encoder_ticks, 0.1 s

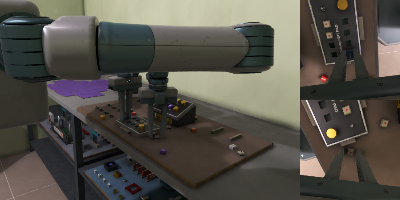R joints 92 33 -103 123 -95 80 27, 480 -118 38, 0 0 -100, 89 -45 0, 32. L joints 85 26 -92 123 84 -89 7, 462 60 52, 1 0 -100, -100 0 -1, 18. Torso joints 660. Base. Camera -46 -742 397, 60 75 -28, 79 -61 3
3096,2427,880,3449,966,2954,2357,32,3018,2342,1002,3447,3002,1033,2133,18,660,0,0,2048

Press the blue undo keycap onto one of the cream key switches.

3093,2426,879,3447,964,2953,2356,22,3016,2342,1000,3445,3001,1035,2132,9,659,0,0,2048
